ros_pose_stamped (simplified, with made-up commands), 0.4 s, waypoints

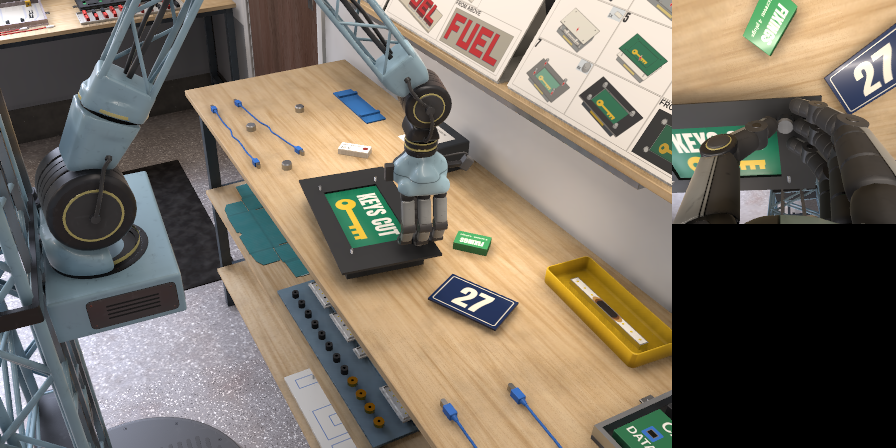R 635 -43 81, 0 1 -100, -21 -98 -1, 20, tips 0 -21 175, 30 15 177, 0 23 179, -30 16 177. Camera 99 -1019 869, 29 77 -57, 93 -37 -2
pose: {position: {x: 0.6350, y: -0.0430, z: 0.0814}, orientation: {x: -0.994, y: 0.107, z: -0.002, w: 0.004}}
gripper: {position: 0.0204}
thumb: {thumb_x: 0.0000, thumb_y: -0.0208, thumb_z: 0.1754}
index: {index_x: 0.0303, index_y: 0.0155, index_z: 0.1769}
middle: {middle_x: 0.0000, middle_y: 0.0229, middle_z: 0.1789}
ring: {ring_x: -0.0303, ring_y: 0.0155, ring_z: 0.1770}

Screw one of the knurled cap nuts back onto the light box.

pose: {position: {x: 0.6355, y: -0.0445, z: 0.0795}, orientation: {x: -0.880, y: 0.475, z: 0.001, w: 0.001}}
gripper: {position: 0.0050}
thumb: {thumb_x: 0.0000, thumb_y: -0.0161, thumb_z: 0.1735}
index: {index_x: 0.0303, index_y: 0.0156, index_z: 0.1769}
middle: {middle_x: 0.0000, middle_y: 0.0160, middle_z: 0.1769}
ring: {ring_x: -0.0303, ring_y: 0.0156, ring_z: 0.1770}
